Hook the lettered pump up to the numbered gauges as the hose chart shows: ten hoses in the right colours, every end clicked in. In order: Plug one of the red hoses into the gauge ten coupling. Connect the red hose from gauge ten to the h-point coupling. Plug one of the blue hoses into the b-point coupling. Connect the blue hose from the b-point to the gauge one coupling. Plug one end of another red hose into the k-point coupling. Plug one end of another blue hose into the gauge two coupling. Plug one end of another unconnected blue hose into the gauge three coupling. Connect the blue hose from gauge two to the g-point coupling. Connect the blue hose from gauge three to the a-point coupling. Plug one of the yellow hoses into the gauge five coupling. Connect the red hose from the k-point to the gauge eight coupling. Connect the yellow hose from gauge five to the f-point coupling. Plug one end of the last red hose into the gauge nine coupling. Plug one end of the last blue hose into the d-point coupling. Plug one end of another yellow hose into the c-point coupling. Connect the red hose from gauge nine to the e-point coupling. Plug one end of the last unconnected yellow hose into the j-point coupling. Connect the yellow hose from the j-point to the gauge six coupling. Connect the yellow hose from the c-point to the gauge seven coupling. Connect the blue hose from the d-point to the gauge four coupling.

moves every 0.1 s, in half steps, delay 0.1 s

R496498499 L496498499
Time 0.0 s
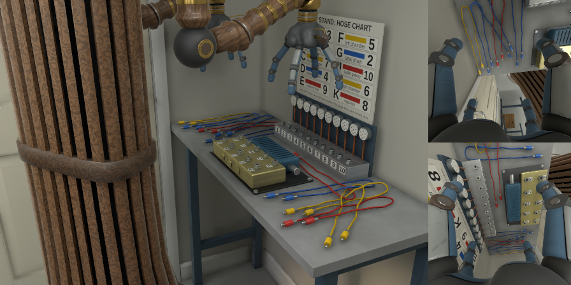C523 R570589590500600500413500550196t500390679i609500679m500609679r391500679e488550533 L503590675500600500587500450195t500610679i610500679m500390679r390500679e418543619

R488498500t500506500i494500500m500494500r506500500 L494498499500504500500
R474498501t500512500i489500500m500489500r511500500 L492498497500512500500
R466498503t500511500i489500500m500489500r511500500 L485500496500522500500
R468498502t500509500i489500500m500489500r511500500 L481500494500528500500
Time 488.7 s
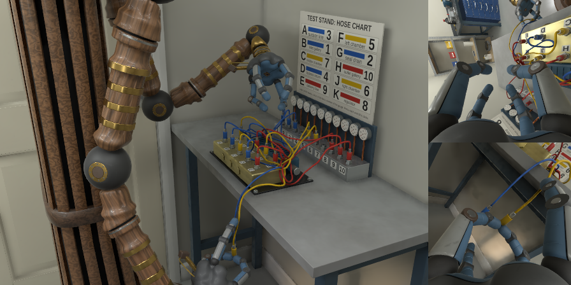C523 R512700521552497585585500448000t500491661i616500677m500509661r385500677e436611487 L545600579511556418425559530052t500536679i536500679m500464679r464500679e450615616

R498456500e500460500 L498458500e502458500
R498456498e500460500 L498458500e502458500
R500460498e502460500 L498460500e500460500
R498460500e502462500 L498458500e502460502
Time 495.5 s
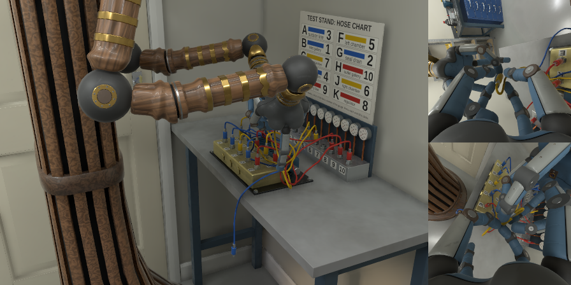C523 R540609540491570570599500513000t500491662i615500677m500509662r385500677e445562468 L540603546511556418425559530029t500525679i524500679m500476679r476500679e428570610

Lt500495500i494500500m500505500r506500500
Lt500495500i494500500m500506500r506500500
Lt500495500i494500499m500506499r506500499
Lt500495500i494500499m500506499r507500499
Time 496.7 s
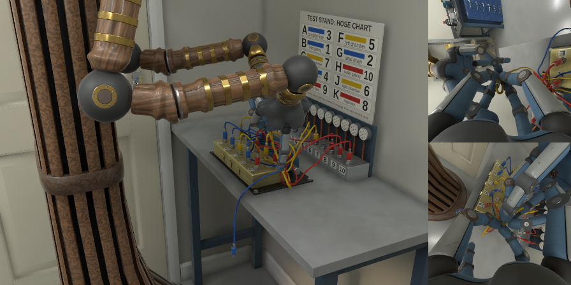C523 R540609540491570570599500513000t500491662i615500677m500509662r385500677e445563468 L540603546511556418425559530008t500513678i514499679m499485679r486503679e428570610

Ri501500500r499500500
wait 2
Rt500504497i499500500m500493495r501500500
R496500501t500499500m500499500
R496502501m500501500
R497504496t500498500m500502500
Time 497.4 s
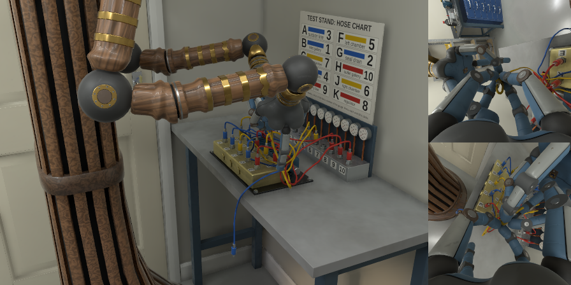C523 R540609540491570570599500513000t500490662i614500678m500510662r386500678e445563468 L540603546511556418425559530008t500513678i514499679m499485679r486503679e428570610

R500512484t500497500m500503500
R502518467t500497500m500503500
R504500451t500493500i513500494m500507500r487500494
R506476441i521500489r483500491
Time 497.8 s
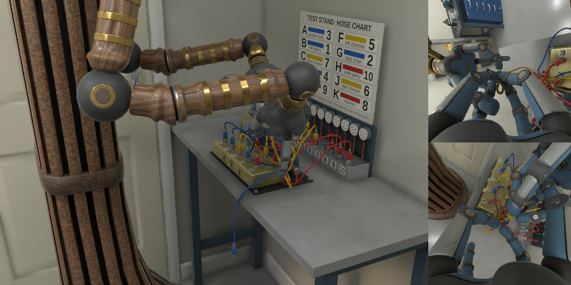C523 R541612535491570570599500513006t500487662i615500677m500513662r386500677e445562468 L540603546511556418425559530008t500513678i514499679m498485679r486503679e428570610

R506466441t500495501i523500486m500505501r483500491
R507466447i518500487r484500489e507500495
R505474461i511500491r485500489
R503482475i508500494r488500490
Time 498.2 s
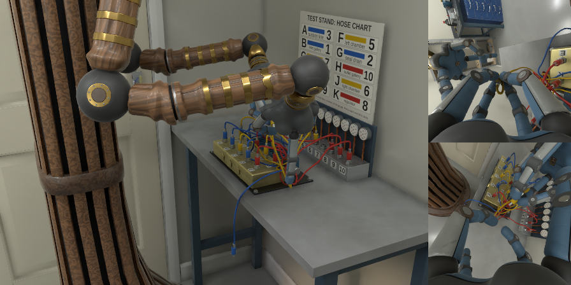C523 R543605522491570570599500513017t500482663i640500663m500518663r365500666e445562467 L540603545511556418425559530008t500513678i514499679m498485679r486503679e428570610

R500488486
R497494494i503500498r496500497
hold
hold
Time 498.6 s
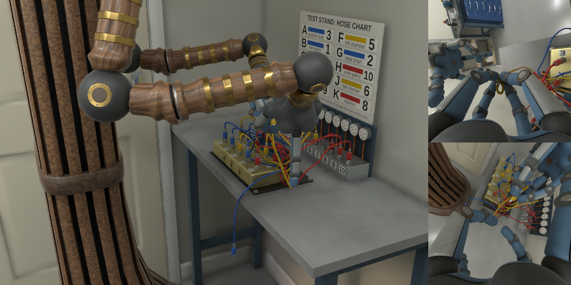C523 R543603519491570570599500513017t500481663i646500657m500518663r354500657e446562467 L540603546511556418425559530008t500513678i514499679m498485679r486503679e428570610

R498498500
hold
R494500499500502500500t500498500i502500498m500502500 L498498502500498500500
R477504491506506499500 L501498506503492504500
R457508480514510498500m500502500 L505498509505486507500
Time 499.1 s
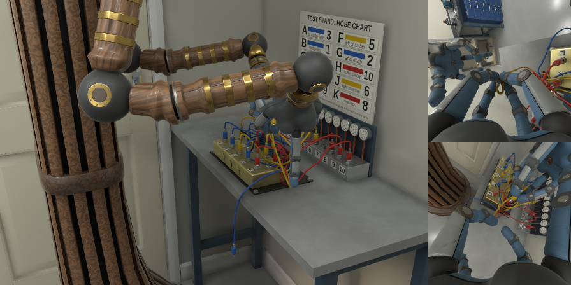C523 R543603519491570570599500513018t500481663i645500659m500519663r354500658e445562467 L540603546511556418425559530008t500513678i514499679m498485679r486503679e428570610

R437514468522514497500 L510496513505480509500
R424518460527518494500 L514494516508474511500
R420522460529520494500 L517494518508470513500
R421526464530522496500 L519494520508468515500t500477484i464501473m502537473r536497473
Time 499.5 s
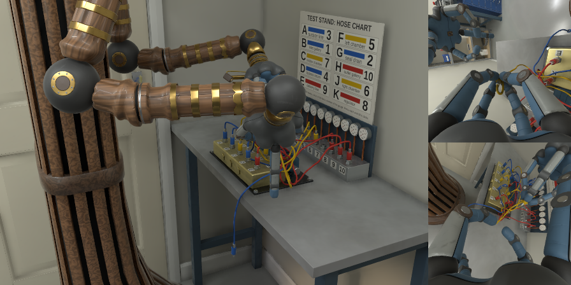C523 R531606512500559581600496502022t500479663i644500659m500520663r354500658e427555465 L543603548519561423417552520008t500513678i514499679m498485679r486503679e426570609

R428538471530522498500 L521494521510468515500t500478485i466501475m502535475r534497475
R433548481528520496500 L521494519510468515500t500476483i463501471m502538471r538497471
R444560491526518497500 L521496519508468513500t500473481i459501468m502542467r541497467
R456566504524516497500 L521496519508468513500t500472480i458501466m502543465r542497465
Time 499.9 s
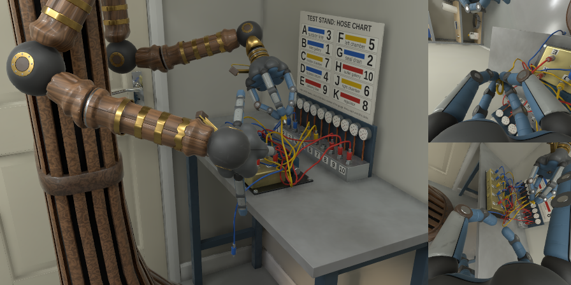C523 R515614506517540590599494484022t500479663i644500659m500521663r354500658e411548471 L548602553529569433409540502008t500513678i514499679m498485679r486503679e426570609

R468570514520514497500 L519496520510470515500t500474482i460501469m502541469r540497469
R479570523516510500500 L521498519510470515500t500474481i460502468m502542467r541497467
R485570526514510500500 L523498521510468515500t500472480i458502466m502543465r542497465
R487570526512510498500 L526498525510468513500
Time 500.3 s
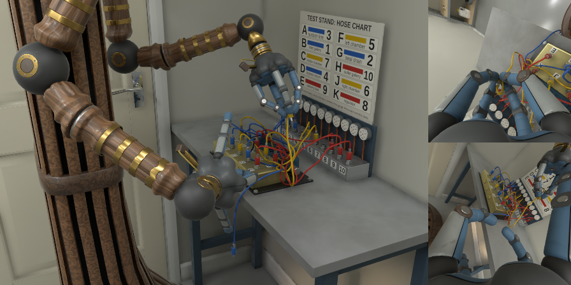C523 R508629509528523593596495473022t500479663i644500659m500521663r354500658e413551478 L553602557535576446406530482008t500513678i514499679m498485679r486503679e428570609

R486570528512510498500 L526500525508470513500
R488570528512510498500 L526502527508470515500
R487570526512508500500 L526504529510468515500
R487568526512508500500 L528506531510468515500
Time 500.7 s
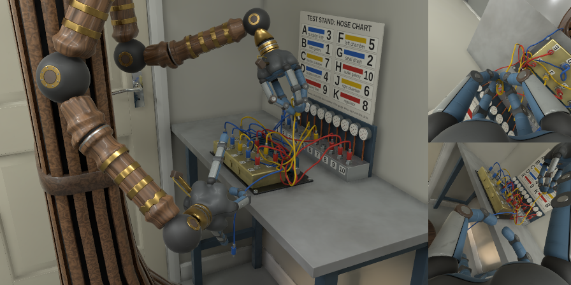C523 R506644515536512593593497464022t500479663i644500659m500521663r354500658e422557483 L560602563538584460410522461008t500512678i514499679m498485679r486503679e434570609

R491556523510508499500 L528508531510470515500
R490542517506506499500 L531508532510470515500
R493522509 L531512536510468515500
R496506503 L531516538510468515500
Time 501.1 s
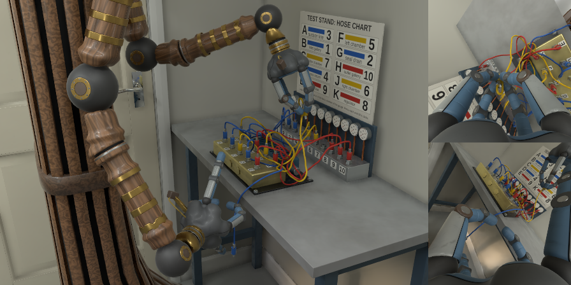C523 R505656520542503591591499458022t500479663i644500659m500521663r354500658e435563486 L567605570535590476420516442008t500512678i514499679m498485679r486503679e444569609

L534516540508470513500t500475482i461501470m502540469r539497469
L536516542508470513500t500472480i458501466m502543465r542497465
L536518544510470515500
L536520544510470515500
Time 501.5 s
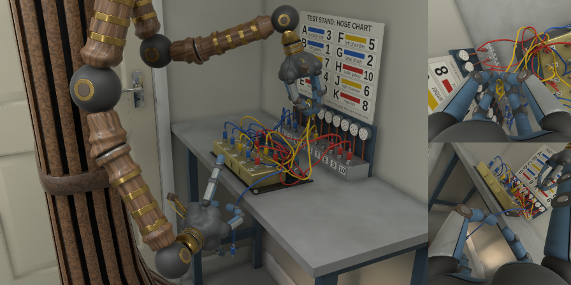C523 R505657520542504591591500458022t500479663i644500659m500521663r354500658e436563486 L575609579529595489435512425008t500512678i514498679m498485679r486502679e456566609

L538518543510468515500
L536520542510468513500
L536534540508472511500
L533550538508478511500
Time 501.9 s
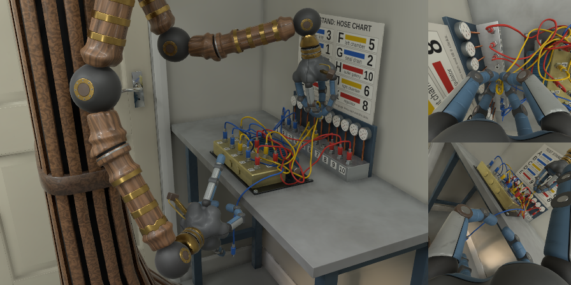C523 R505657520542504591591500458022t500479663i644500659m500521663r354500658e436563486 L584614589519598503453511412008t500512678i514498679m498485679r486502679e470561608

L524562527505488505500
L514566512
L503554506500500498500
L498536502
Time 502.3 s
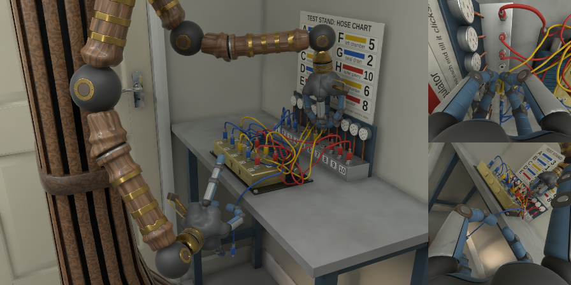C523 R505657520542504591591500458022t500479663i644500659m500521663r354500658e435563486 L590628595512599508462512408008t500512678i514498679m498485679r487502679e478557608

L496522501
L496510501t500474482i460502469m502541468r539498469
Lt500480487i467502477m502534476r533498477
L496500501i468502478m502533477r532498478
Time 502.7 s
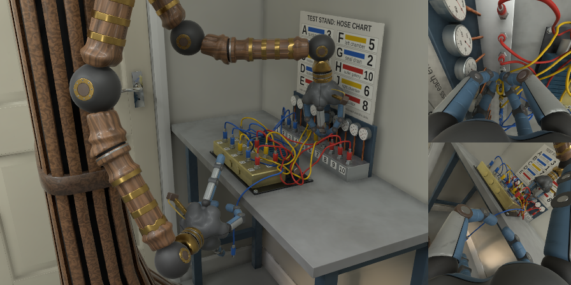C523 R504657520542504591591500458022t500479663i644500659m500521663r354500658e435563486 L590634595512599508462512408008t500512678i514498679m498485679r486502679e479557608

Lt500480487
hold
L498500500
L498506500499500496500
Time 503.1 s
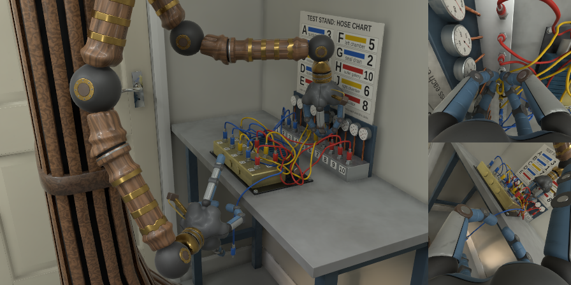C523 R505657520542504591591500458022t500479663i644500659m500521663r354500658e436563486 L590634595513599508462512408008t500513678i514499679m499485679r486502679e478557608

L496514501501500494500
L496516501t500479486i466501476m501535476r534498476
L496512501t500480487i468501477m501533477r532498477
L498508500
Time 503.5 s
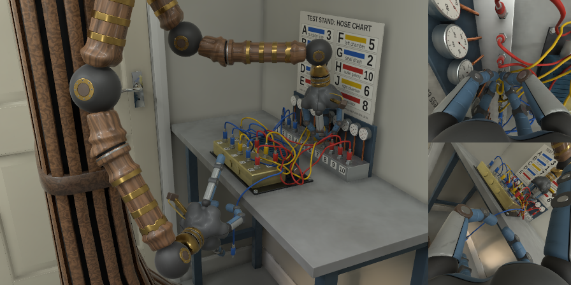C523 R504657520542504591591500458022t500479663i644500659m500521663r354500658e436563486 L590637595515599508463513408008t500513678i514499679m498485679r486502679e477558608

L498508500t500479486i466501476m502535475r534498475
L498508502t500476483i462501471m502539471r537498471
Lt500473481i459501467m501542467r541498467
Lt500472480i458501465m501544465r542498465
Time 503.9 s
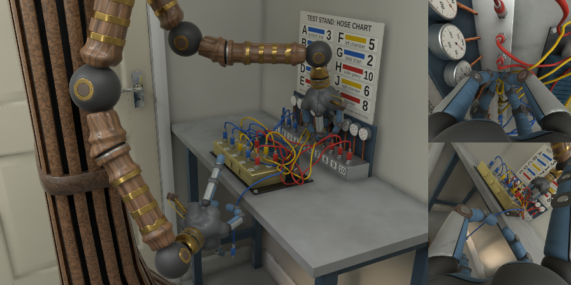C523 R504657520542504591591500458022t500479663i644500659m500521663r354500658e436563486 L590638595515599508463513408008t500512678i514499679m499485679r487502679e477558608

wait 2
L498506500
L498510500
L498514500
L498516502
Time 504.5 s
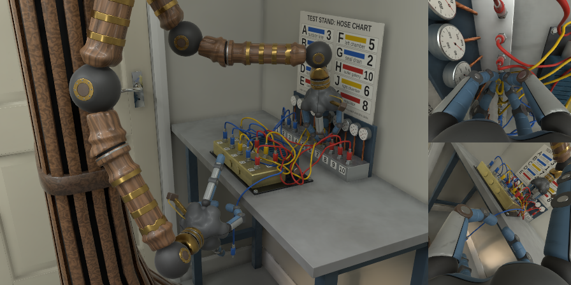C523 R504657520542504591591500458022t500479663i644500659m500521663r354500658e436563486 L590639595515599508463513408008t500512678i514498679m498485679r487502679e477557608

L498516502
L498516502
L498514500
hold
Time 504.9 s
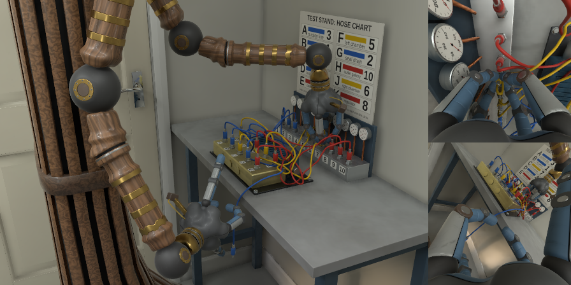C523 R504657520542504591591500458022t500479663i644500659m500521663r354500658e436563486 L590640595515599508463513408008t500512678i514498679m498485679r487502679e478557608

hold
L498508502
L498504502
L498500502
L498496502
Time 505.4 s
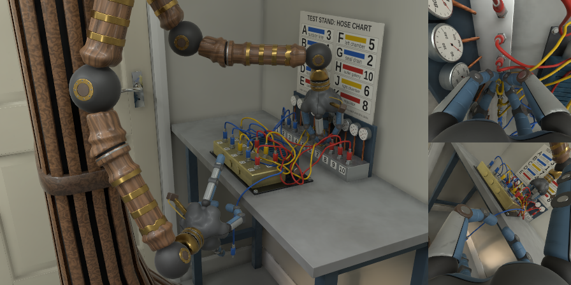C523 R504657520542504591591500458022t500479663i644500659m500521663r354500658e436563486 L590640595515599508463513408008t500512678i514498679m498485679r487502679e478557608

L498494500
hold
hold
L498496500t500477483i463502470m502539469r537498470
